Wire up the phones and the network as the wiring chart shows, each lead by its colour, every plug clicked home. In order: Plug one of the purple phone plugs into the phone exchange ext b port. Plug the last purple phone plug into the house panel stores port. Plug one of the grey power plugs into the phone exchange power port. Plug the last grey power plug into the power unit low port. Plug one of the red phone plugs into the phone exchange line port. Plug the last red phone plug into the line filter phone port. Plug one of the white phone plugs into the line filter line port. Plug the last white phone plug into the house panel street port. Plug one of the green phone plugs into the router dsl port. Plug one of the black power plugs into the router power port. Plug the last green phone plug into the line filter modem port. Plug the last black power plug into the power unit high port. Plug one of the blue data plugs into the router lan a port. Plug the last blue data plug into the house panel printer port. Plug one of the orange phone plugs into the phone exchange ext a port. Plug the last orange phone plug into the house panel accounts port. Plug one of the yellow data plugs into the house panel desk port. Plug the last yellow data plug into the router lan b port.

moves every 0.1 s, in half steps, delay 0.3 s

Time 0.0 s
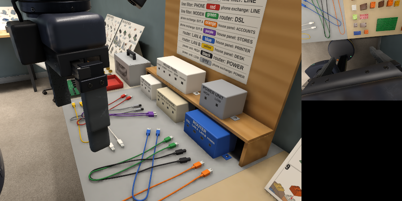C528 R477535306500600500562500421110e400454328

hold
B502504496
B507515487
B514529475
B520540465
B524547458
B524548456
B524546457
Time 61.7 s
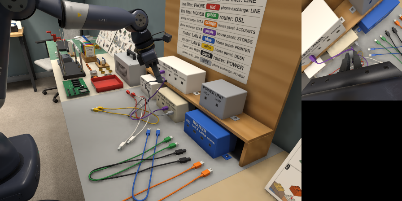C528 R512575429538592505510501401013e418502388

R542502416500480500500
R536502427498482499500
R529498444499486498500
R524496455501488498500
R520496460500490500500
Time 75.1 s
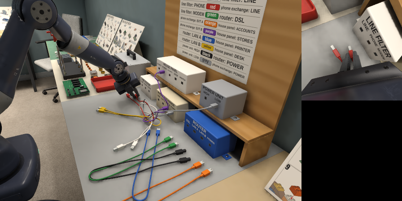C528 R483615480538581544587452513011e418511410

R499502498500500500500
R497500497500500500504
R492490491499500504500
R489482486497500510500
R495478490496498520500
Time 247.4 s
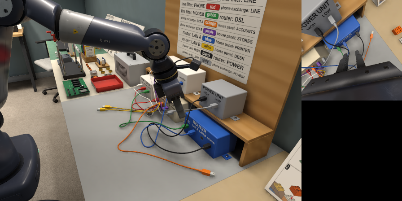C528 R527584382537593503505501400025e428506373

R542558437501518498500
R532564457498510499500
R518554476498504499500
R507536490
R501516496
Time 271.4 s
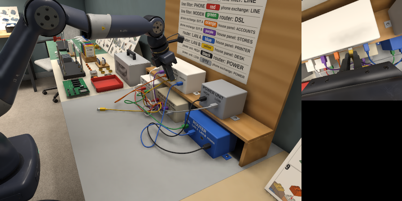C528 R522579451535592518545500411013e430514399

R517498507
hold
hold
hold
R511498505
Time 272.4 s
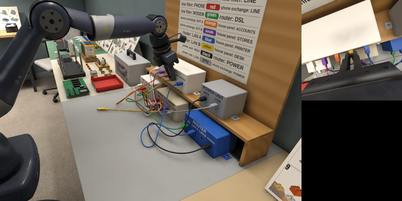C528 R524579452534592518545501410013e432516400

hold
hold
hold
hold
hold
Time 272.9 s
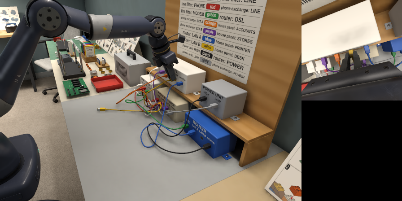C528 R523579452536591519545501411013e431514399

hold
hold
R499498498500500500500
hold
hold
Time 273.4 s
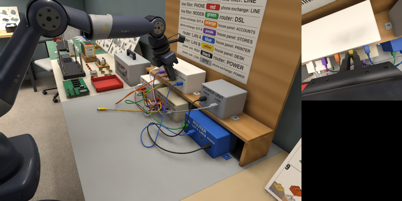C528 R523579452536591519545501411013e430514399

hold
R499498498500500500512
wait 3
R496496499
R489482495
R480466490500498500500
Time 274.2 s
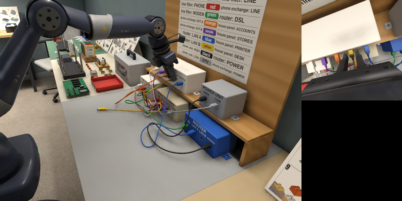C528 R524579452536591519545501411025e431514399

R456458487499484502500
R431466486497466503500
R418480488497452503500
R419496493499444502500
R426506497499442502500
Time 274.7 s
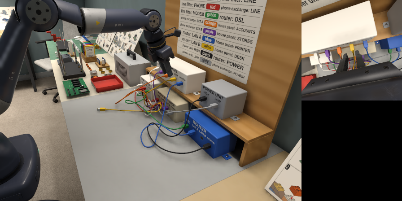C528 R514572450532592522556500417025e423507395

R434510499499442502500
R439512501499440502500
R443514502499440502500
R447516503499440502500
R449516502500440500500
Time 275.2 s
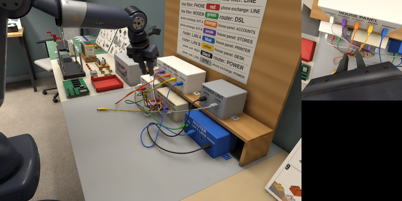C528 R496573449518592534588500453025e415501390

R450516500500442500500
R448516501500442500500
R448518501500442500500
R448520499500440500500
R450522500499440502500
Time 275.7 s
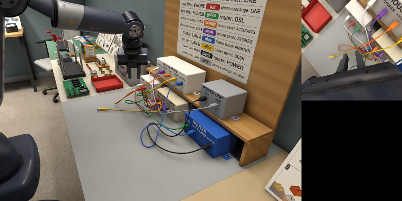C528 R482578449497593537600500507025e414500389

R450524500499440502500
R450526500500442500500
R449530497500442500500
R449532497500442500500
R450534500500440500500
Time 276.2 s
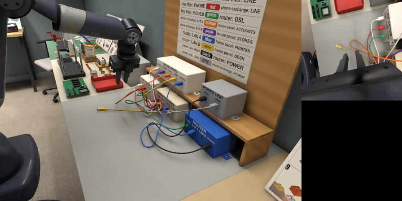C528 R467585450476593528577500564025e415502392

R450538500500440500500
R452542498500442500500
R453544496500444500500
R456540500500448500500
R466532500500460500500
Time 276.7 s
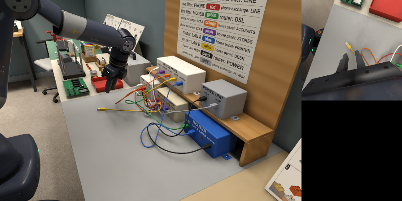C528 R455594450465593513536500593025e415503396

R477524499500472500500
R488510497500486500500
hold
R501498498
hold
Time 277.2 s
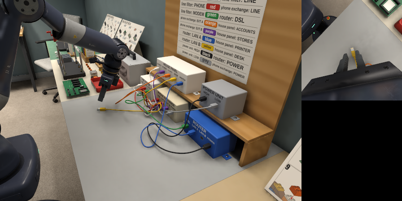C528 R446604450463593499498501600025e415505402

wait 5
R502516499
R504534499502502501500
R502542499502504501500
R502542499500504500500
R502538499
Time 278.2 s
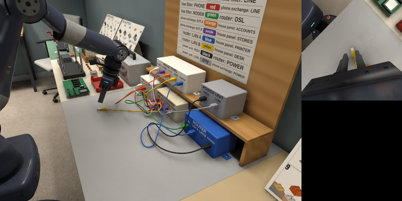C528 R446607450463593499498500600025e416507404

R501528498
R499514498
hold
hold
R500498500500500500475
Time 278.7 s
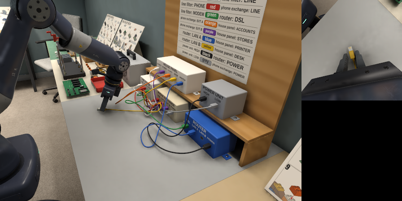C528 R447616450463593500500501600025e420510406

hold
hold
hold
hold
hold
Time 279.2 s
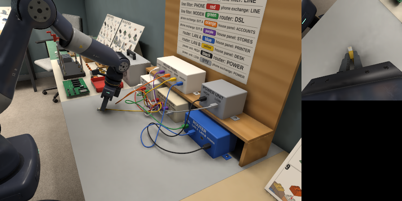C528 R447616450463593499500501600013e420510406

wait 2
R507480496500510500500
R518460495500522500500
R525444493502530501500
R529436492502534501500
R534432491500538500500
R534438491500540500500
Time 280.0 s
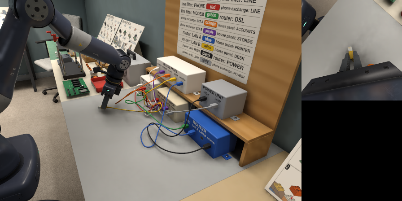C528 R449612449463593503508501600013e419509404

R532448491500540500500
R533454489500542500500
R533460487500544500500
R534464485500544500500
R534470485500542500500
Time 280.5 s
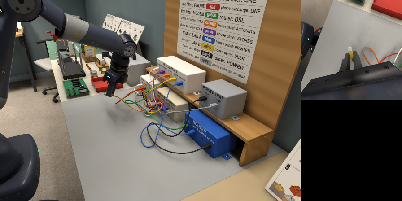C528 R458595447467593517547500589013e416503394

R536472486501544498500
R536474486501546498500
R534476485500546500500
R536476484500548500500
R537476482500548500500
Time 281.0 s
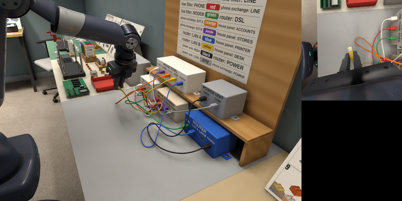C528 R468586444477593530579500561013e414500388

R535478479498546499500
R536480477498546499500
R535484475501546498500
R536486471501546498500
R534488469500546500500
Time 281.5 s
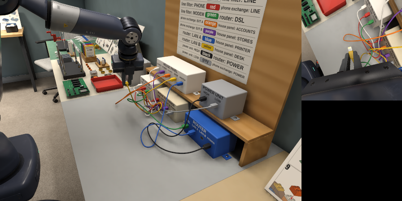C528 R478580439492593536598500520013e411498384

R535490467500548500500
R534492462500548500500
R533496458500546500500
R533500453499546498500
R531502451499546498500
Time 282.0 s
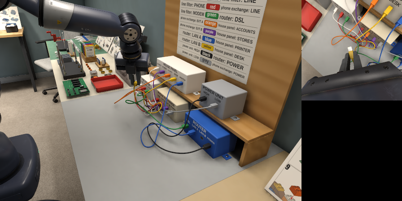C528 R487577432507593537598500480013e409497381

R532504449500544500500
R532508447500544500500
R534510443500544500500
R534510443500540500500
R535514439498536499500
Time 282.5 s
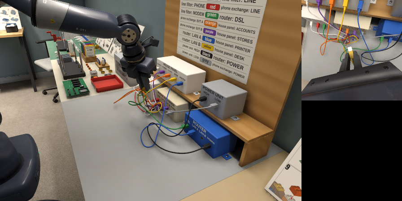C528 R496577420523593531580500440013e408496378

R534518441498530499500
R533520445500522500500
R532520449500514500500
R527522452498510499500
R525522457498506499500
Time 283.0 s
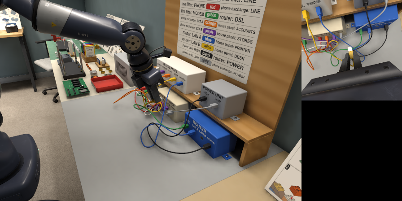C528 R506581404532593520553500415013e412497376

R524522461501504498500
R524522461
R522524463498502499500
R522526469
R521526473500502500500
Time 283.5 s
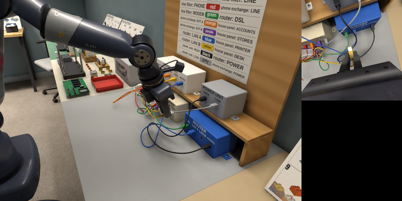C528 R515588391534592518545500411013e420501373

R519526477
R516526480
R515522484
R509512490
hold
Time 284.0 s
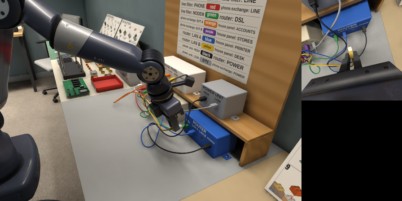C528 R521595384534593517544500410013e426504371

hold
hold
hold
hold
hold
R509512498501500498500
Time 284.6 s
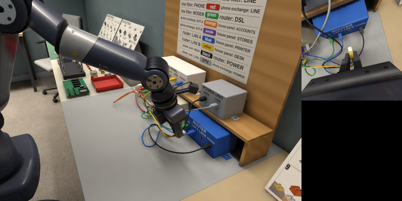C528 R523598382534593517544500410013e429506370

R521524500
R527530502501500496500
R526530504
R525524506
R525518507502498499500
R515508505
hold
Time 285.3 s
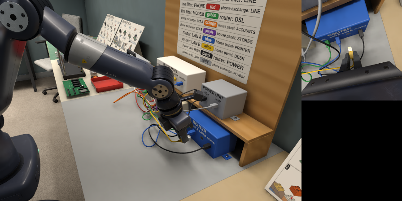C528 R528604383536592517544500410013e434510370

hold
hold
R500498500
hold
hold
hold
